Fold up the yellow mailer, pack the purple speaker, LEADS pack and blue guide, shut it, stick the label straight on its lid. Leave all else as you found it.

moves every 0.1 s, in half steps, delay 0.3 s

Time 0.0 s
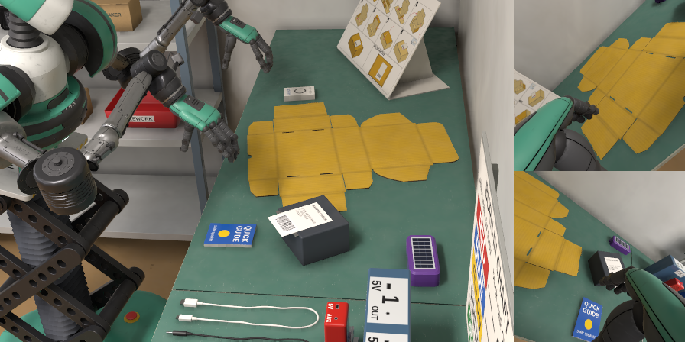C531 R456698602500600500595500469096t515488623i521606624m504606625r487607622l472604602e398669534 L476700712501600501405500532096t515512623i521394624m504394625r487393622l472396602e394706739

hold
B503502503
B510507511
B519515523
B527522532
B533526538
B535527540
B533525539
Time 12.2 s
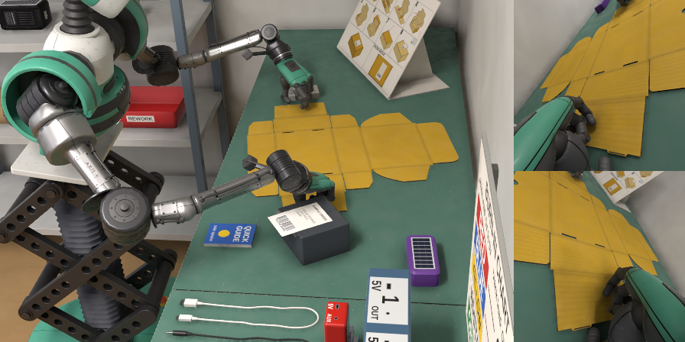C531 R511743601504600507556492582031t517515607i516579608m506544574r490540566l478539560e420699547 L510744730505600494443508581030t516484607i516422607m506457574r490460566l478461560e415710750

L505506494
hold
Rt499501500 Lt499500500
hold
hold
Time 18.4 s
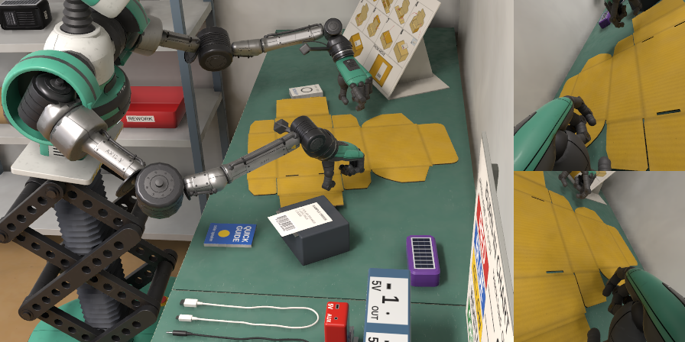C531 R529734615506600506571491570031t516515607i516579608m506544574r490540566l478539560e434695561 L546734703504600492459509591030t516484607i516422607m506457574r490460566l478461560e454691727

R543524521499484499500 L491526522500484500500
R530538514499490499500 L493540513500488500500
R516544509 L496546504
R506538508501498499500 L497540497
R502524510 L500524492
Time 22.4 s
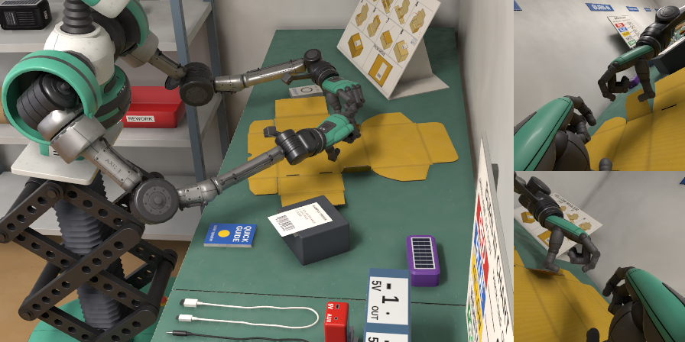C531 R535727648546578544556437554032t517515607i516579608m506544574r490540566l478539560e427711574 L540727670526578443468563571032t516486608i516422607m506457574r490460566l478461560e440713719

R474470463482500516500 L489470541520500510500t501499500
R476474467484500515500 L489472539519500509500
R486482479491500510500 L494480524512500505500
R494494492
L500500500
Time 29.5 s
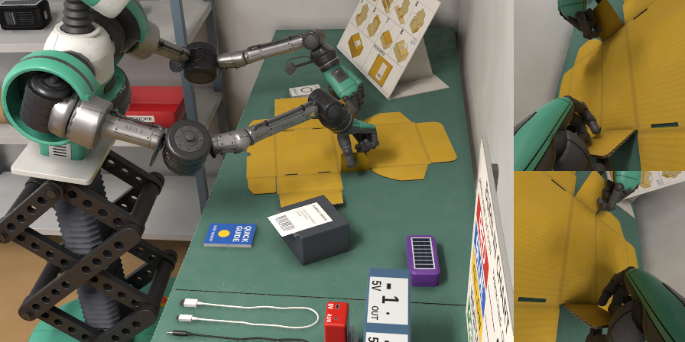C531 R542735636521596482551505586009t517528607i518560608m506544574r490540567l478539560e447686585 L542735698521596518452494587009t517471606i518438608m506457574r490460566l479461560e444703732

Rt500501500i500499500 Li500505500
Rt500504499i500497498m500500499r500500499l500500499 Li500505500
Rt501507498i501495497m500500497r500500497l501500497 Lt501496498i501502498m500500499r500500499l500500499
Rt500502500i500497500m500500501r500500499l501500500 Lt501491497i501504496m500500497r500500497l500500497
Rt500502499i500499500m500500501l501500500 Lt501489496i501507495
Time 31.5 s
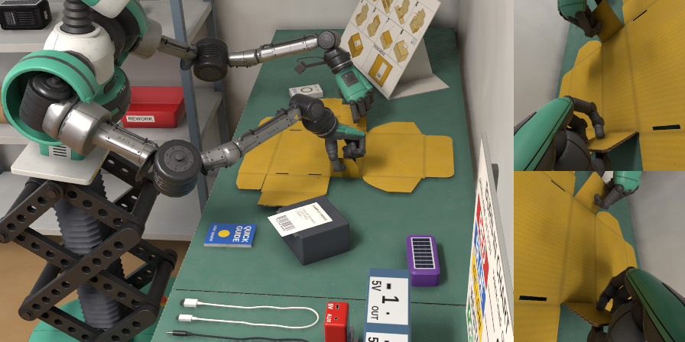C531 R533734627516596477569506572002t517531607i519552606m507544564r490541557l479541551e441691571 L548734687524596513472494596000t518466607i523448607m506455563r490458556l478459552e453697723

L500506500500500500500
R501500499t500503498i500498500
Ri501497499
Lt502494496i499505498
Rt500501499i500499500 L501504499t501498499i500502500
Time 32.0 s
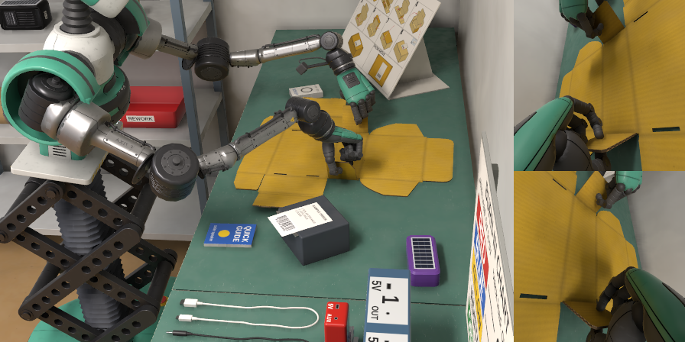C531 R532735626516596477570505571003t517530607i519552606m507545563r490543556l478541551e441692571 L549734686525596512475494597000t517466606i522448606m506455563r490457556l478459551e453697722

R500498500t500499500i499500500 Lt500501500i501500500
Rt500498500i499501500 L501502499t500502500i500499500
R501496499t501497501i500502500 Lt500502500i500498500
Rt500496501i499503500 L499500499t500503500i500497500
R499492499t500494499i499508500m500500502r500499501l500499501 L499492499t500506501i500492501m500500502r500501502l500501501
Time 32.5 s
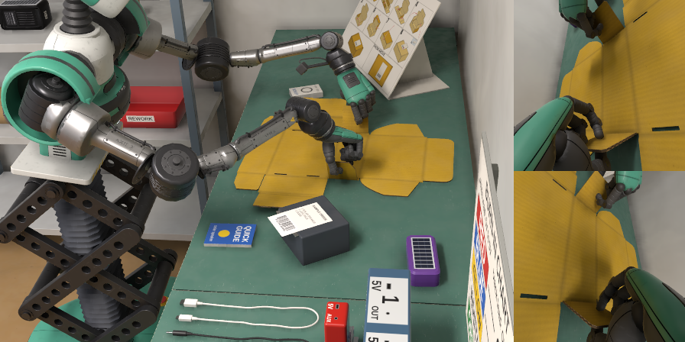C531 R532735626516596477570505571004t517529607i519552606m507545563r490543556l478541551e441692571 L549735686525596512475494597001t517467607i522447606m506455563r490457556l478459551e453697722

R497472500t499491499i498516501m500500503r500500503l501498503 L499472501t500511500i499486501m500501506r500502504l500501503
R497450500t498487504i498520501m500498507r500499504l500498505 L500448503t499513501i497482501m500502508r501503505l501502506
R493440496503502500500t498489505i498517501m500499508r500499503 L498440509499500501500t498513502i496483500m500501507r500501506
R485448489507502501500t499494502m500500507r500497504l500500502 L492446517494498503500t499507500m500500505r500500503l501500502
R472462477514502502500t500500498r500498504l501500502 L486460536489496509500t499502499i497494500m500500503r500500502l500500502
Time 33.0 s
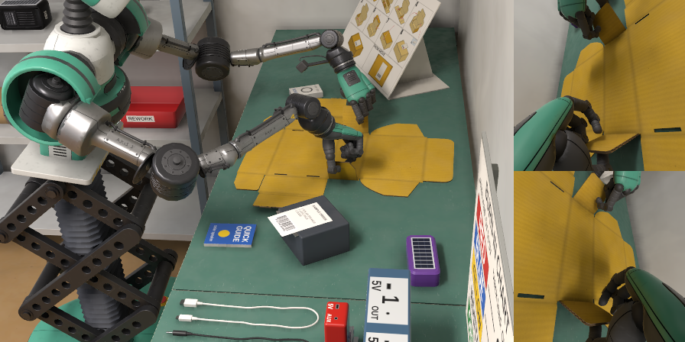C531 R532731626516596477570505571019t517521607i518565607m507544565r490542558l478540553e441691570 L549732686525596512475494597015t517476607i521436607m506456567r490459558l478460553e454696723

R458476466520504505500t500503496m500500502 L480474555484494512500t500499498i498498500r500500502
R446490456524504506500r500500502l501500502e452520428 L475488572479494516500m500500501
R440500450526504505500t500501498r500500502l500500502e439522425 L469498581478494515500r500500502l500500502
R434510447526504505500 L468506585479494514500r500500502
R434516447523504505500 L468512582482496513500l501500501
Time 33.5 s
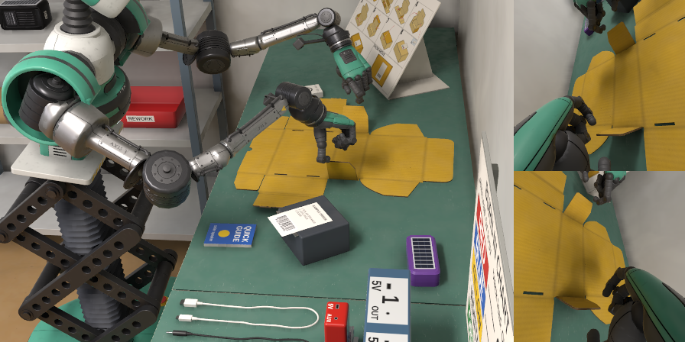C531 R526721621514598487572499569031t515515608i516578608m507544574r490540564l479539557e438690563 L546721694518598505472500596030t515485607i516422607m506457574r490460564l478461558e454693727

R434526447519504503500l501500501 L468522582486496512500l501500501
R436532449514504502500 L468528579489496509500
R436540449510502504500 L469536578493498505500
R440540453 L470536571496500504500
R461528469 L481526547
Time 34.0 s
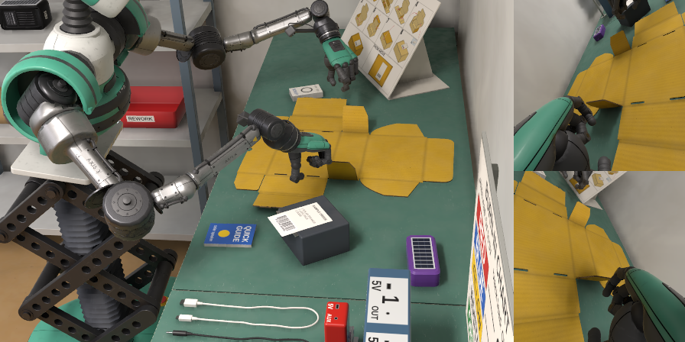C531 R508726608512599506575487565030t516516607i516578608m507543574r490540566l479539559e417696542 L537726717506599489466512593030t516484607i516422607m506456574r490460566l479461560e448694737

R484512488501500501500
L499502501
hold
hold
hold
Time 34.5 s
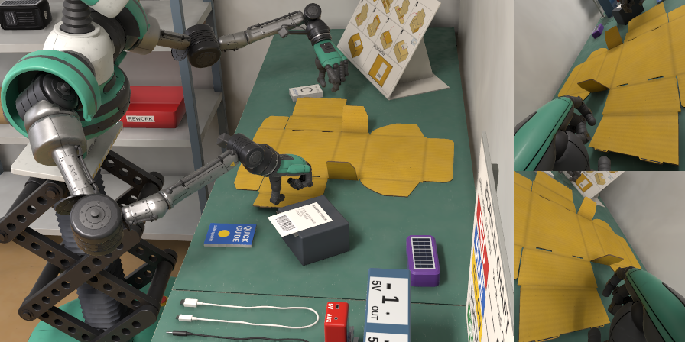C531 R500731601511599509575486564030t516516607i516578608m507543574r490540566l479539560e407696536 L533731726504599487466514593030t516484607i516422607m506456574r490460566l479461560e445694741

L500498500
L500498500
R501500499
hold
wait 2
R500530500 L500526497499498499500
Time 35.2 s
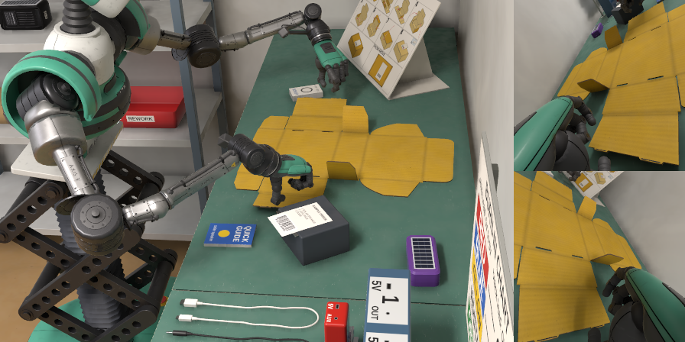C531 R500731601510599509575486564030t516516607i516578608m507543574r490540566l479539560e407696536 L533731726504599487466513593030t516484607i516422607m506456574r490460566l479461560e445694741

R500556500 L500548494
R500554503 L498546490500498497500
R503524508 L498520490
R502506510 L497506489
R500500511 L497500489
R502500510 L498500490
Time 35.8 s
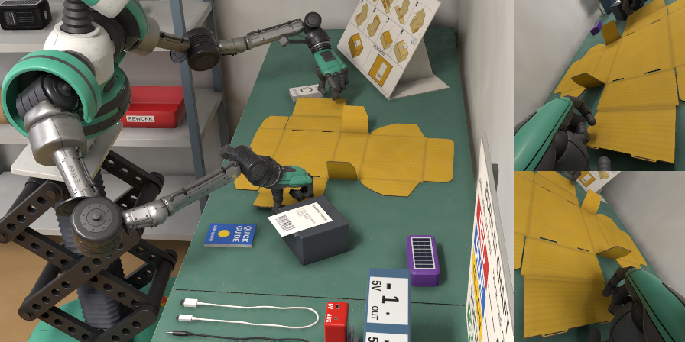C531 R500740601510599509575486564030t516516607i516578608m507543574r490540566l479539560e406699538 L533738725505599487465514593030t516484607i516422607m506456574r490460566l479461560e443697740

R502500510 L498500493
L498500493
Lt501500500
Rt502501500 L500502497499500501500
L500502497
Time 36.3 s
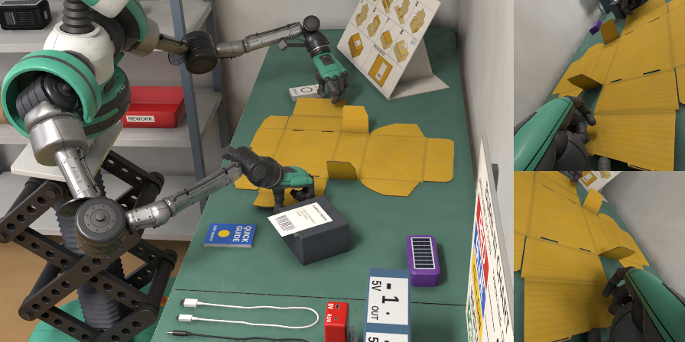C531 R501740603510599509575486564031t515515607i516578608m507543574r490540566l479539560e407700539 L532739723506599487465514593031t515485607i516422607m506456574r490460566l479461560e443698740

Lt503499500
hold
R500492506504500496500 L500492494496500499500
R500480506508500491500t503502499 L497484492490500496500
R500470511511500488500 L495474487484500494500t503498499
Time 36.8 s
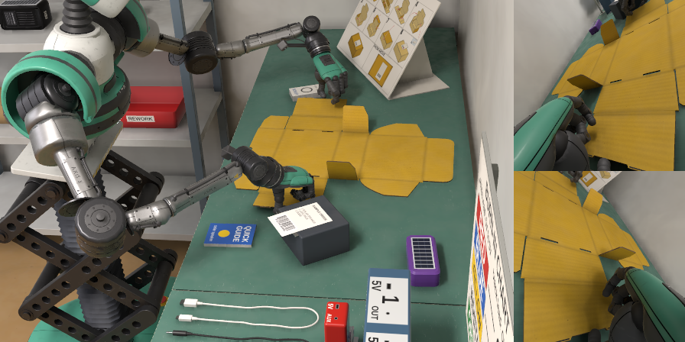C531 R501740604510599509575486564031t515515607i516578608m507543574r490540566l479539560e407700539 L532739723505599487465514593031t514485607i516422607m506456574r490460566l479461560e443698739

R502464515512500487500 L495470485483500492500
R502462521514500485500 L495468479481500494500t504498499
R503464527515500484500 L493470475481500494500
R506468532512500487500 L493474469483500495500
R507472534509500490500 L491478465486500495500
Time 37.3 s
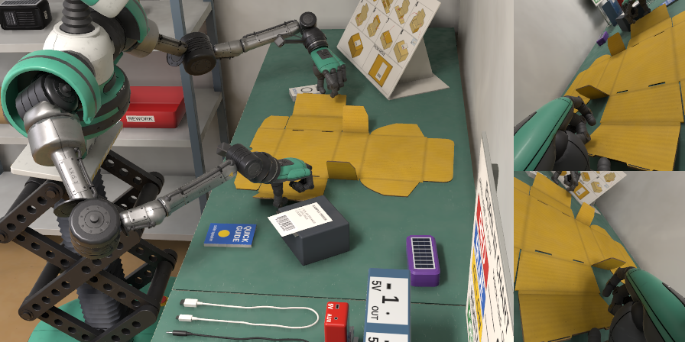C531 R501734605519597516573476563030t516515607i516578608m507543574r490540566l479539560e405699537 L531733721510597477466525591031t515485607i516422607m506456574r490460566l479461560e442699740

R509478538507500493500 L491484462489500498500
R509484535505500494500t503500500 L491490465493500499500t503500500
R508488532 L493496466494500500500
R507490525t501499500 L493500469t502501500
R501498501496502504500 L500506494503500503500t501502500
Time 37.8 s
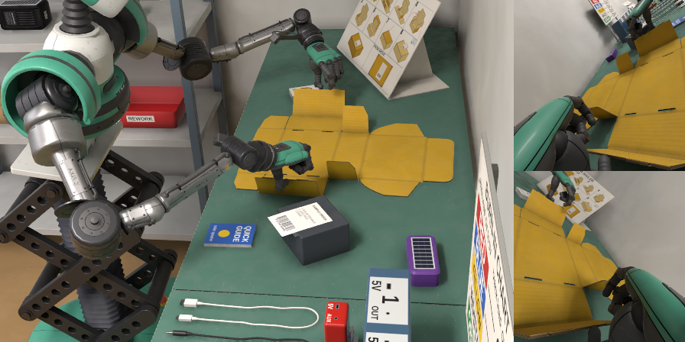C531 R503726614528593524570463561029t517517607i516578608m507543574r490540566l479539560e406701539 L530725713514593466467536587029t517483606i516422607m506456574r490460566l479461560e438703740

R493506472492502512500t500499500 L507514525512500505500t501502501
R491510451489500515500 L513518548516500506500t500503501
R488510448488500513500 L513516550517500508500
R476502464489500512500t499500500 L495504541516500506500t499502500
R460494487491500510500 L469492528513500504500t498500500
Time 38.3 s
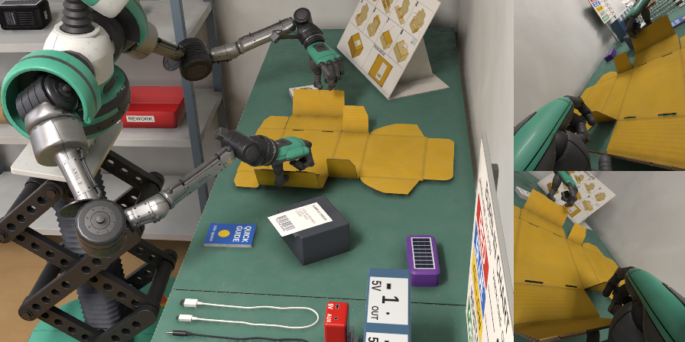C531 R503726612523595520572470562030t517516607i516578608m507543574r490540566l479539560e407700539 L530726715511595472467530589030t518484607i516422607m506456574r490460566l479461560e440701740

R444492519493500507500e488488486 L441492508509500502500e446520538
R437496545495500506500t499500500e493498493 L425496490507500501500
R439504558495500506500 L420504478507500504500
R446510556495500506500 L425508475507500504500
R453516551496500507500 L435516476507502504500
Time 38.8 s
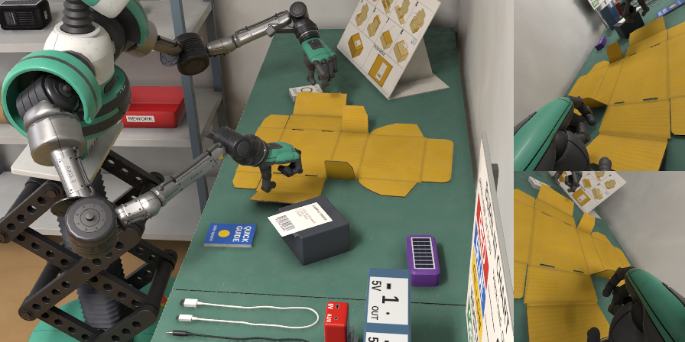C531 R492726611516598513574480564030t516516607i516578608m507543574r490540566l479539560e404697535 L521726721508598481466520592031t516485607i516422607m506456574r490460566l479461560e432702747

R458522548495500509500 L441524476509502505500
R465530544492500509500 L451532477509500505500
R472534539492500509500 L458536478509500505500
R484526526 L473526486507500504500
R495512512 L487512493
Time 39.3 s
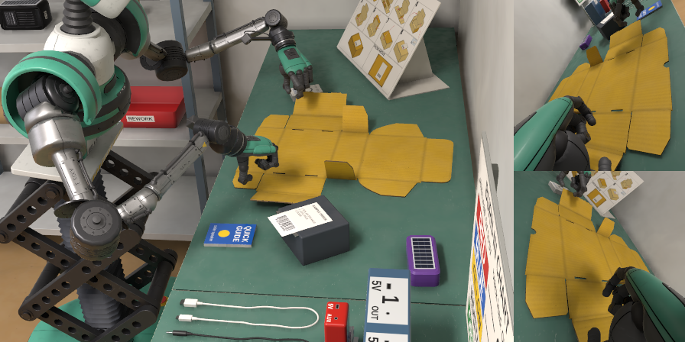C531 R480730623509599508576488564030t516516607i516578608m507543574r490540566l479539560e406702539 L505730715505599489465512593031t516485607i516422607m506456574r490460566l479461560e418708751

hold
hold
hold
R496528507499502501500 L503528503499504501500
R494552516 L503552506
R495556517501502501500 L501552501499504501500
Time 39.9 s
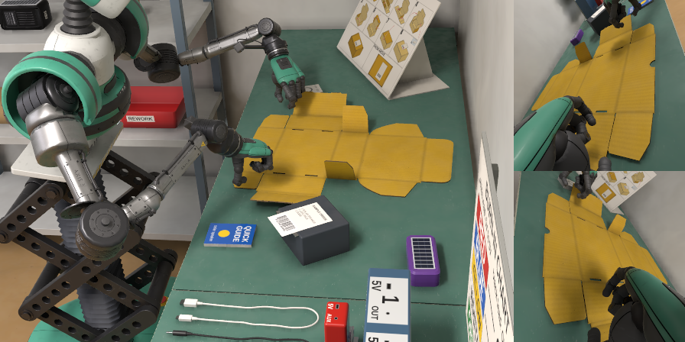C531 R478734627507600506576491565030t516516607i516578608m507543574r490540566l479539560e407704542 L501734714504600492465509593031t516485607i516422607m506456574r490460566l479461560e414709751

R501536514 L498530496
R503518511 L497512489
R502506513 L495504487
R504508517 L497502486
R504508517 L498500487
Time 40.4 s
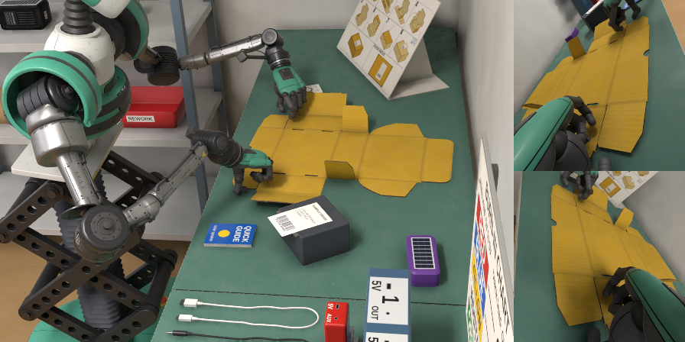C531 R478743630506600506577491564030t516516607i516578608m507543574r490540566l479539560e405707544 L501742714502600491467509594031t516485607i516422607m506456574r490460566l479461560e414710750

Rt502500500 L498500490
R502508507500500500500t503500500 L500500494500500500500
Lt502498499
Rt504501500
Rt505501500 Lt503497499
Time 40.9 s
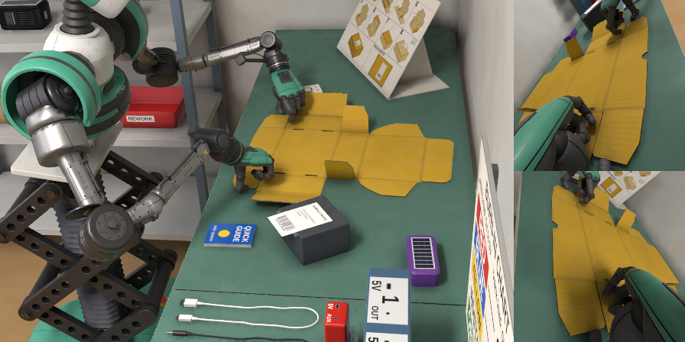C531 R478743632506600505577492564031t513515607i516578608m507543574r490540566l479539560e407709547 L500743711503600491467509594032t514486608i516422607m506456574r490460566l479461560e414711749

R500502503504500496500 L500498497496500499500
R499494501508500491500t506502500 L498494496489500498500
R497480503515502484500t505502499 L498484493481500494500t503497498
R496464507519502479500t505502499 L497468492476500491500
R498452514520500478500t505503498 L494456486474500490500t504497498
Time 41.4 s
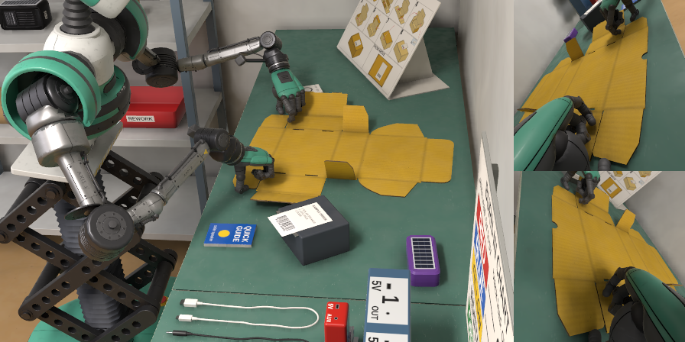C531 R479742632509599506576489564032t515514608i516578608m507543574r490540566l479539560e406709546 L501743711504599489468512594031t514486608i516422607m506456574r490460566l479461560e413711749

R501448523518500481500 L491452478474500493500
R504452531515500484500t505504498 L490456469479500494500t505497498
R507456539514500485500 L489464462481500497500t506497498
R510466542512500490500 L488474457484500496500
R513478542511502491500 L490484458486500498500
